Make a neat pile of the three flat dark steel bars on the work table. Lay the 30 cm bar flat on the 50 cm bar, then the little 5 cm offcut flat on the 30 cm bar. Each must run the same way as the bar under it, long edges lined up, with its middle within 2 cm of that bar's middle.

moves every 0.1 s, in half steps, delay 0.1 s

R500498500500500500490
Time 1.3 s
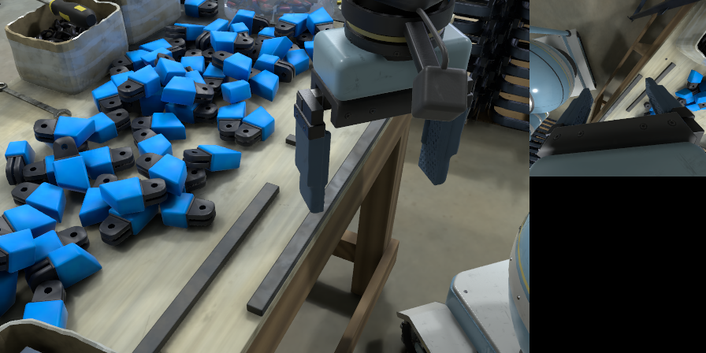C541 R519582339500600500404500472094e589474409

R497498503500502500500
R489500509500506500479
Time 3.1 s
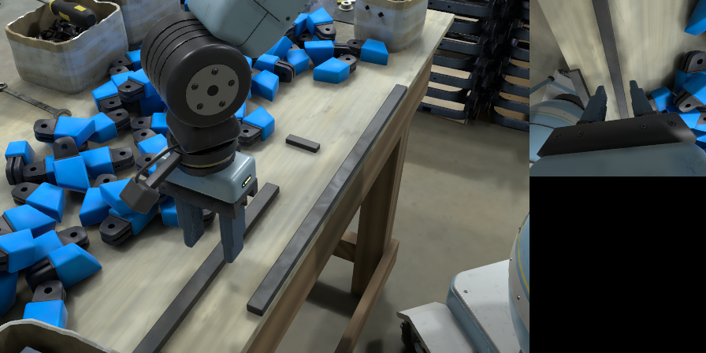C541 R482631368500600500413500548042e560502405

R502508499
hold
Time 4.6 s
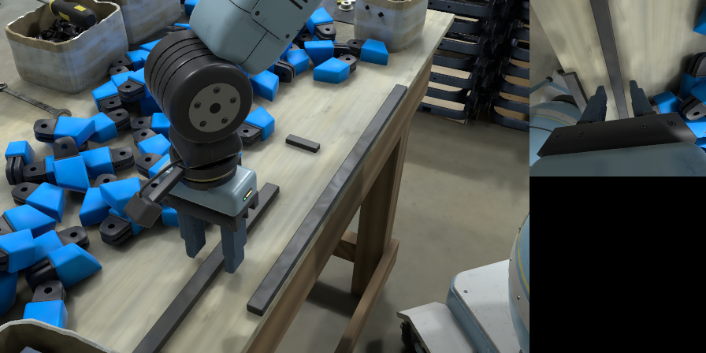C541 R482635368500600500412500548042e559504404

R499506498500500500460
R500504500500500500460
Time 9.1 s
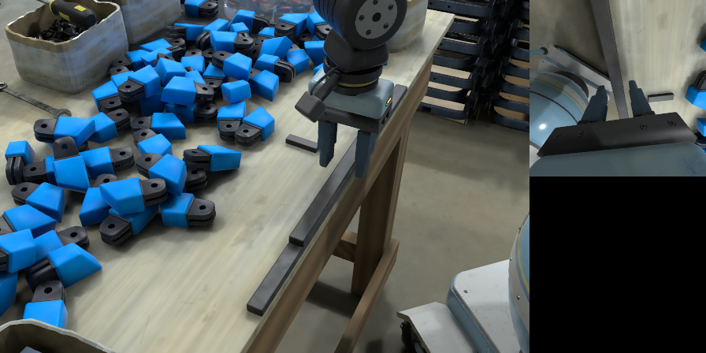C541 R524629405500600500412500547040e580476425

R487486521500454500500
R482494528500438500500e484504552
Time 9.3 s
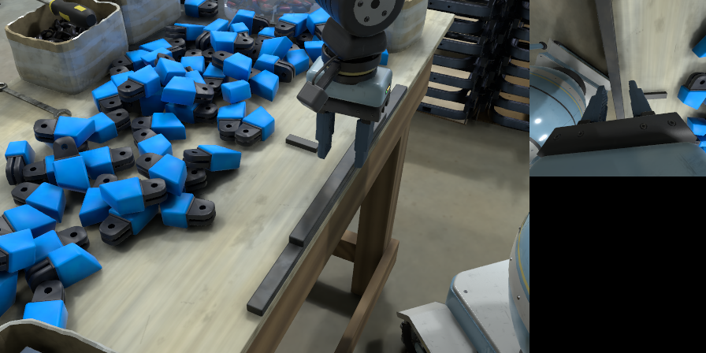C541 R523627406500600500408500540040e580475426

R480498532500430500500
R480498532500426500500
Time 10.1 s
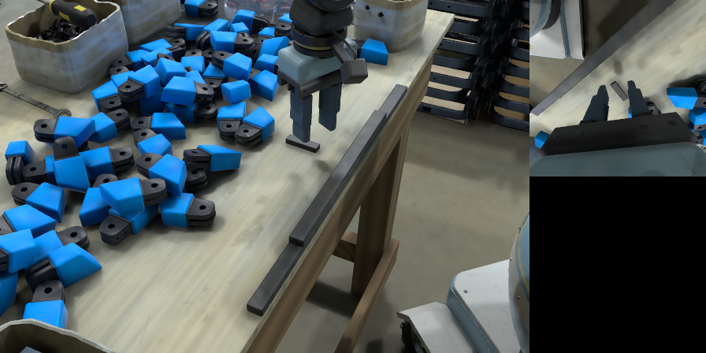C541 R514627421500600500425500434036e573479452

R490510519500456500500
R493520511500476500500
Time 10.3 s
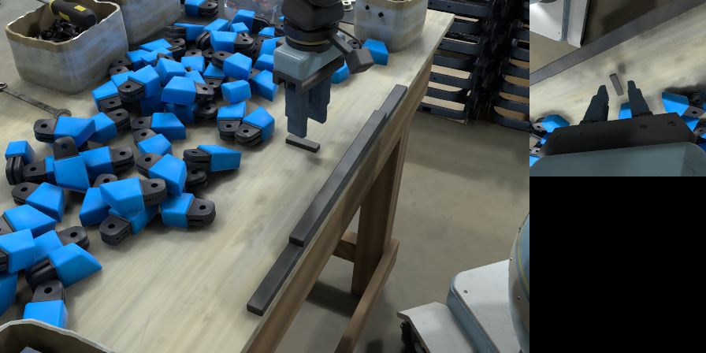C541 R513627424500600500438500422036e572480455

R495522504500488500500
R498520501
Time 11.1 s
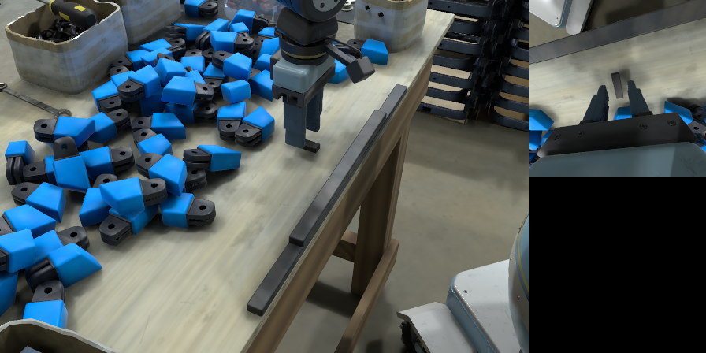C541 R512634425500600500448500415036e568483456

R502512499500502500464
R502506499e493508504
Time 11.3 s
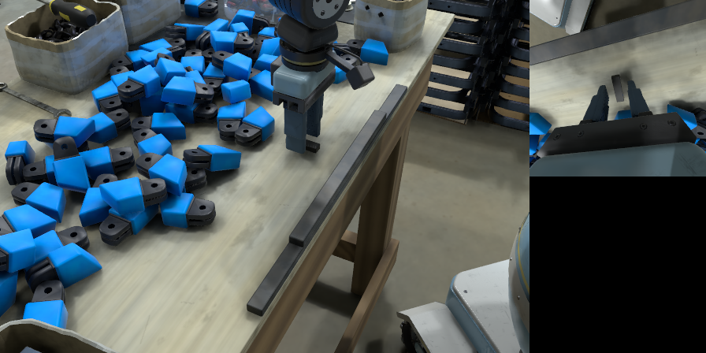C541 R512636425500600500448500415036e567485456

R500502500
hold
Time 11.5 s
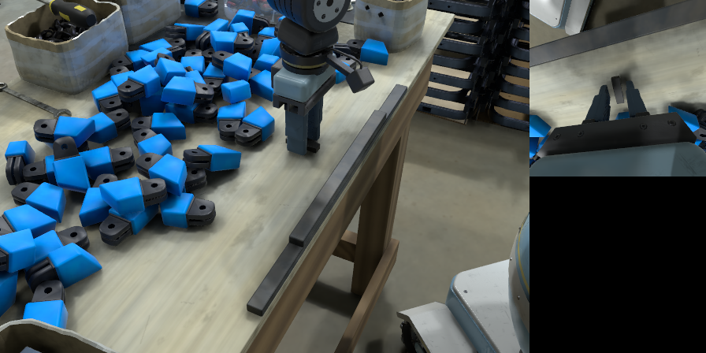C541 R512636425500600500447500415027e566485456

hold
hold
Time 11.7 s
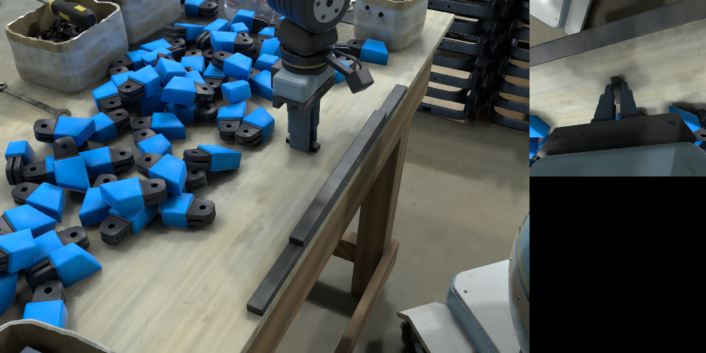C541 R512637425500600500447500415014e566486456

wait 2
R500482500
R502464499
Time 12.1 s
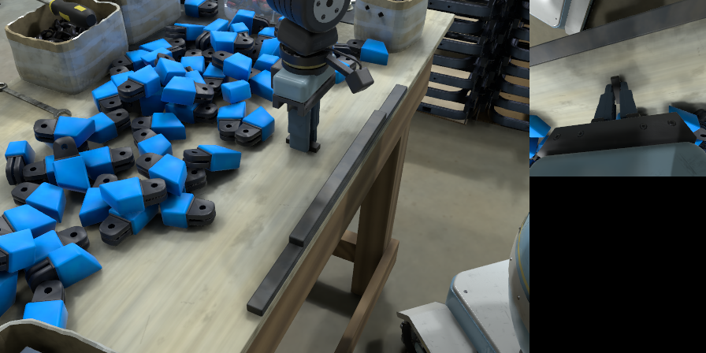C541 R512637425500600500447500415013e566486456

R503446495500508500500
R505440491502520499500
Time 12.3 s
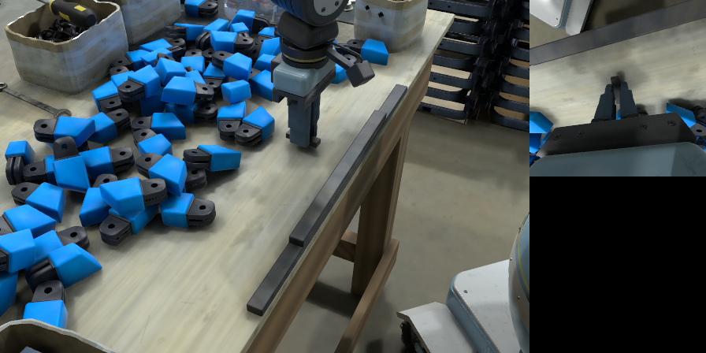C541 R512632425500600500446500416013e570482457

R510452484500538500500
R515474474500554500500
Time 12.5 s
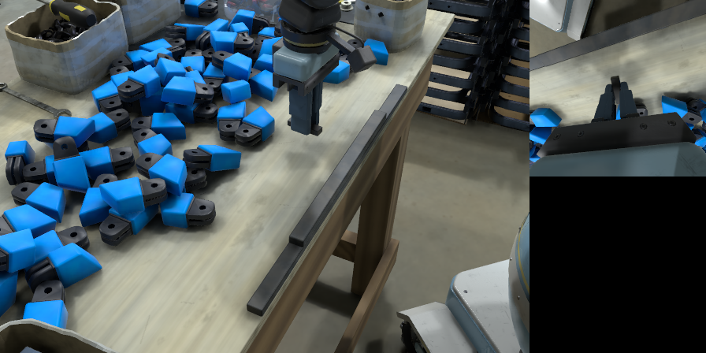C541 R512627424500600500441500419013e572480456

R519490469500564500500
R520496468500568500500
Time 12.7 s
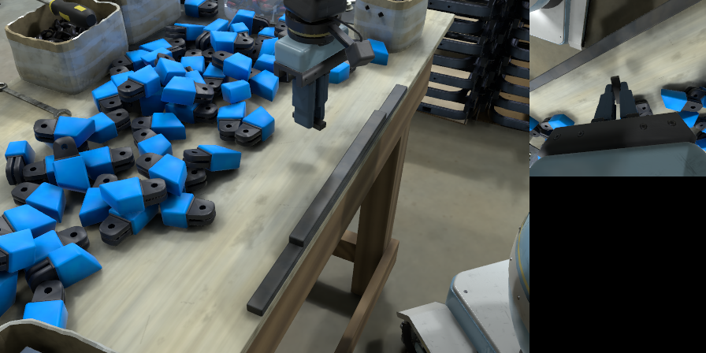C541 R514624422500600500426500433013e575477452

R521498469500568500500
R520498468500568500500
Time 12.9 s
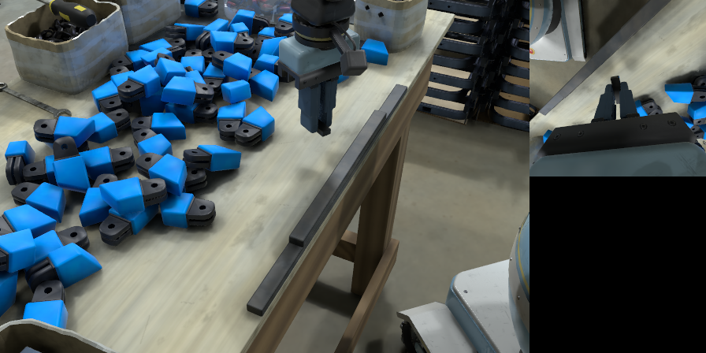C541 R516624418500600500411500454013e577476446

R520496468500570500500
R520498468500570500500
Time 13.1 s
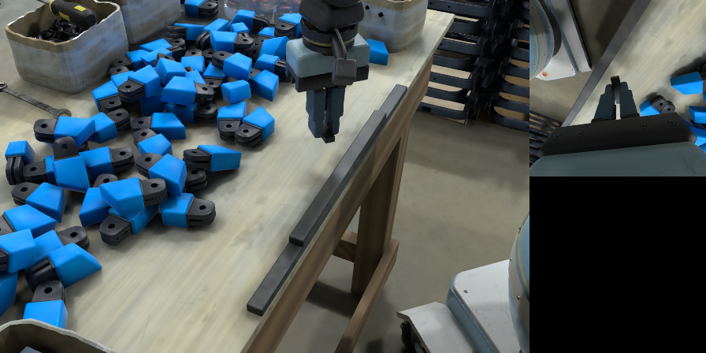C541 R519624414500600500401500484013e579474438

R519498469500568500500
R519498469500566500500e512496459
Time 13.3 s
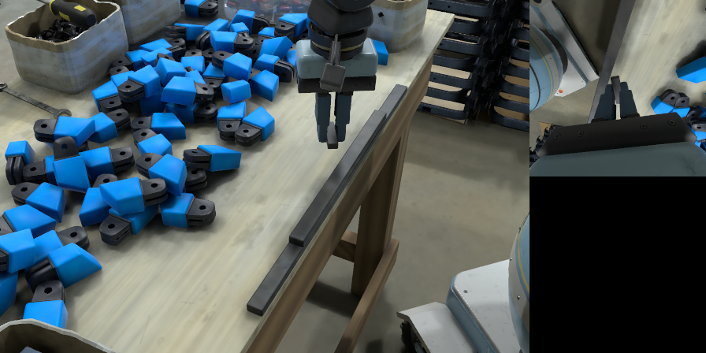C541 R521624411500600500400500504013e580474435

R515500474500554500500e509498467
R512504480500540500500e506502472
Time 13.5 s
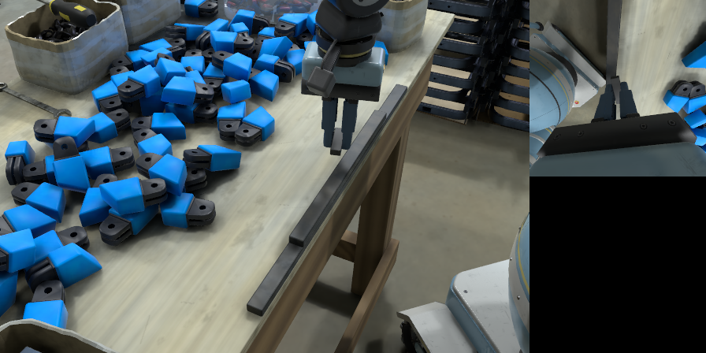C541 R523624408500600500404500529013e582473431

R507510489500524500500e498506481
R503514495500510500500e491508489
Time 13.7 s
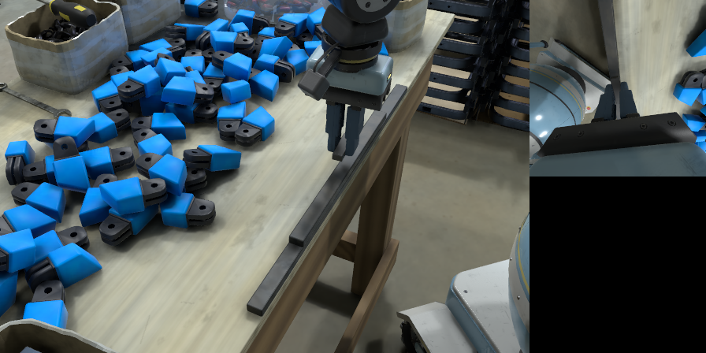C541 R524624406500600500410500544013e582473428

R500510500e492506496
Re496502498
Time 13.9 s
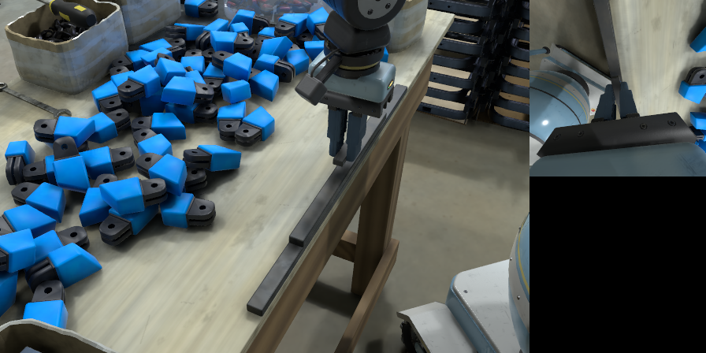C541 R524626405500600500412500548013e581474426

hold
hold
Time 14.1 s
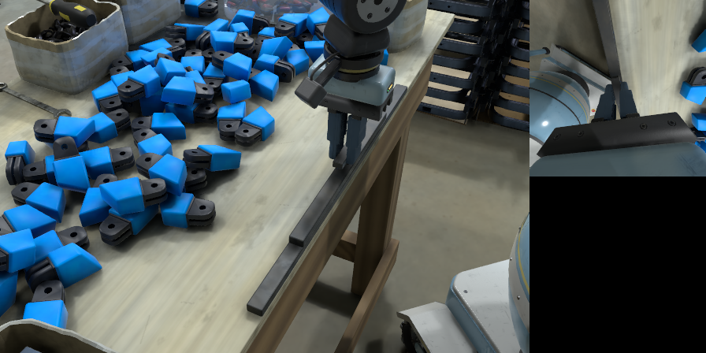C541 R524627405500600500412500548013e581475426

R502504499
R502512499500502500500
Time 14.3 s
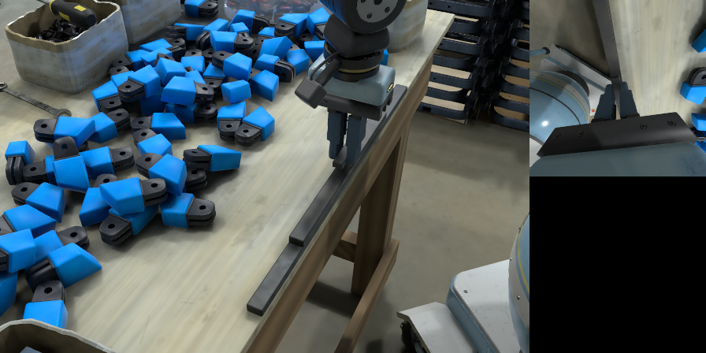C541 R524627405500600500412500548013e581475426

R500516500
R500512500
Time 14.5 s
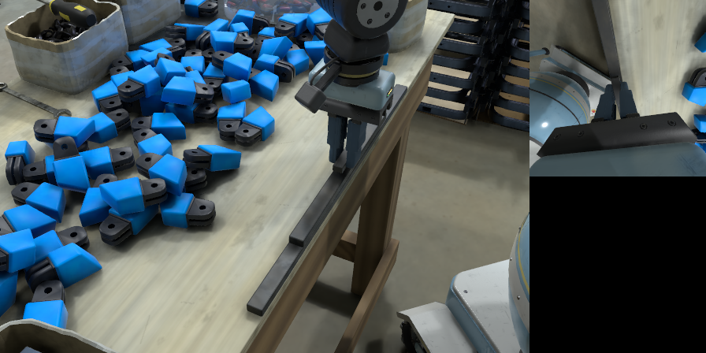C541 R524629405500600500413500549013e580475426

R500508500
R502504499500500500521
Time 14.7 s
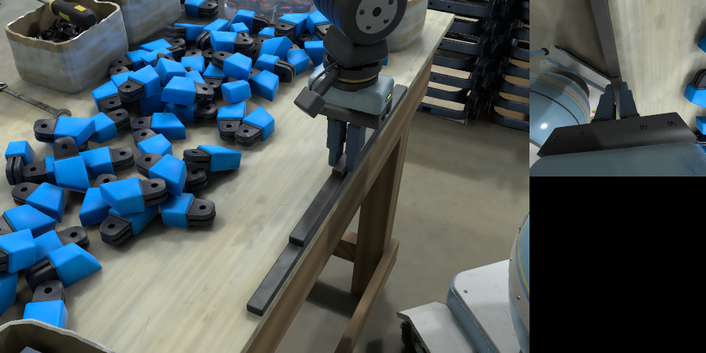C541 R524630405500600500413500549013e579476425

hold
hold
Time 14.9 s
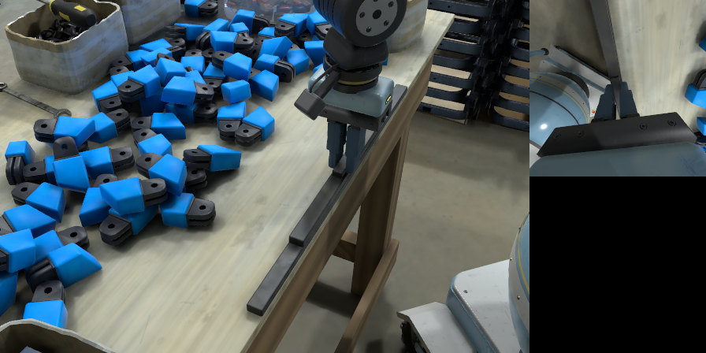C541 R524631405500600500413500549016e578477425

hold
hold
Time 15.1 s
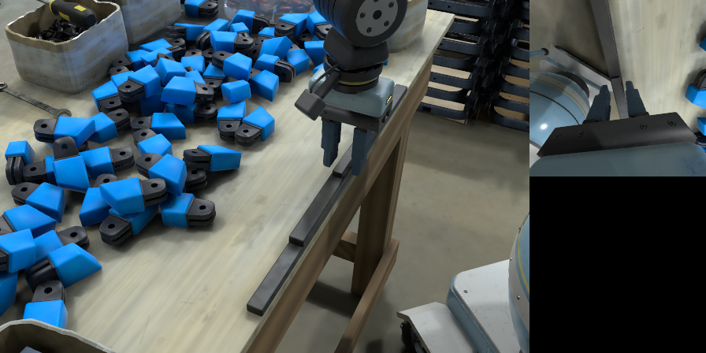C541 R524631405500600500413500549034e578477425

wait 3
R500482500
R499460498500500500540
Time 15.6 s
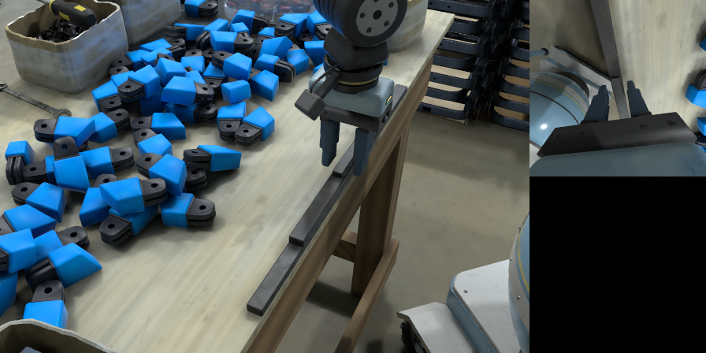C541 R524631405500600500413500549034e578477425

R499430498500500500540
R500408500500500500540
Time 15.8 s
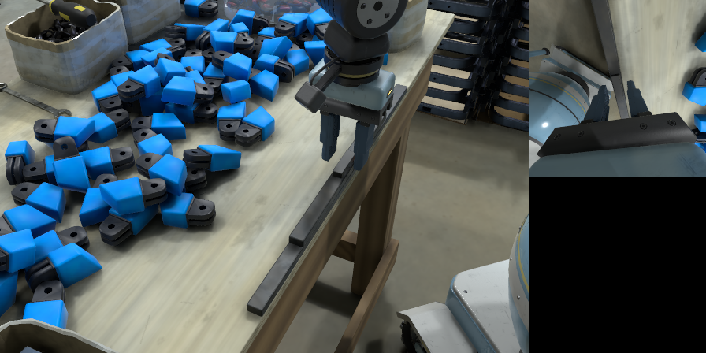C541 R524627405500600500413500549034e581475426

R500398500500500500540
R500404500502500499540
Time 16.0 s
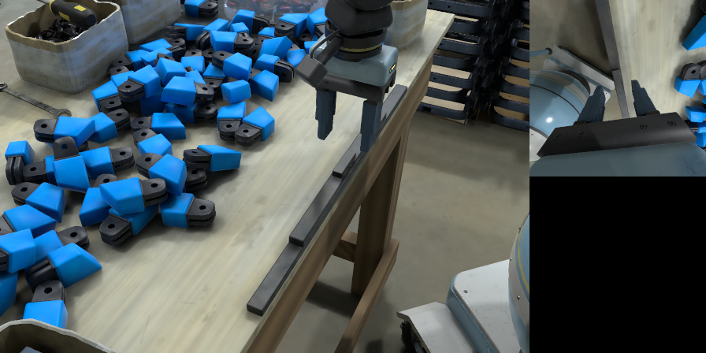C541 R524617405500600500413500549052e588470428

R500428500502500499533
R500454500
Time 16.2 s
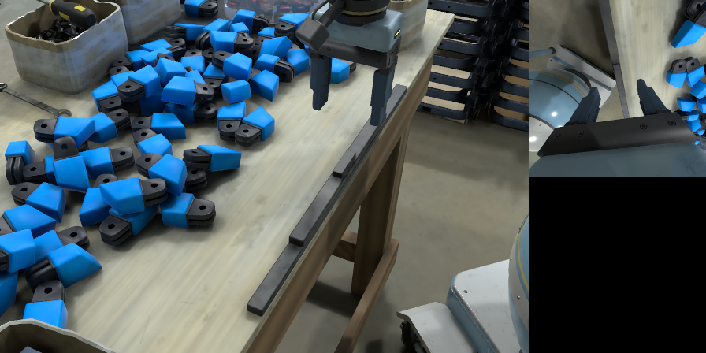C541 R524607405500600500413500549070e595465430

R500478500
hold
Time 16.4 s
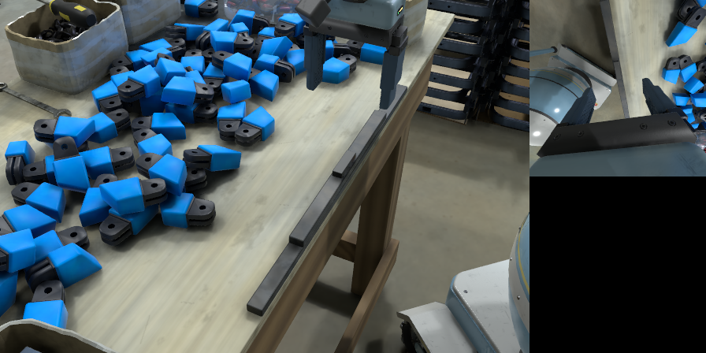C541 R524601405500600500413500549088e598464431

hold
hold
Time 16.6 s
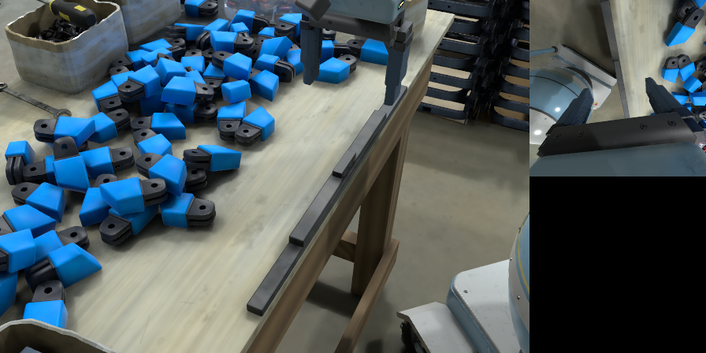C541 R524601405500600500413500549094e598463431

hold
hold
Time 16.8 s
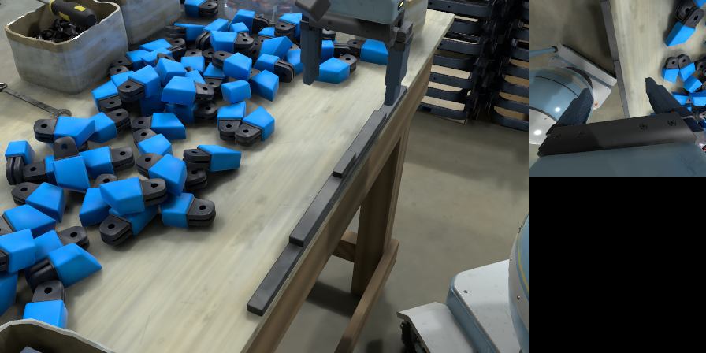C541 R524601405500600500413500549094e598463431

hold
hold
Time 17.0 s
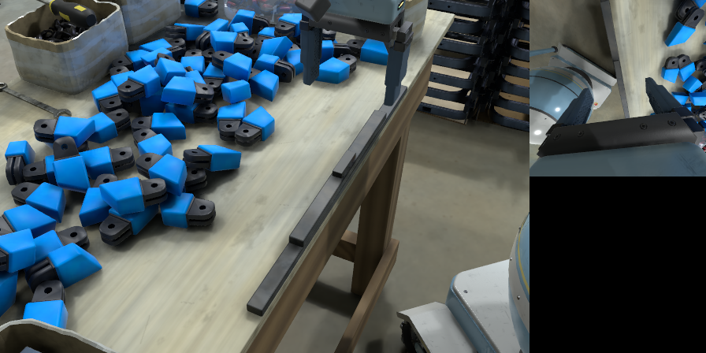C541 R524601405500600500413500549094e598463431

hold
hold
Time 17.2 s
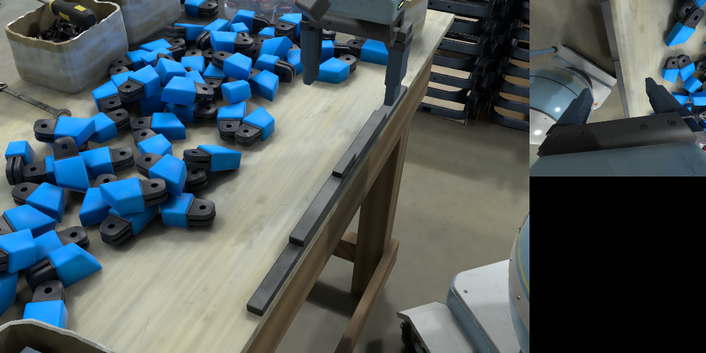C541 R524601405500600500413500549094e598463431

done
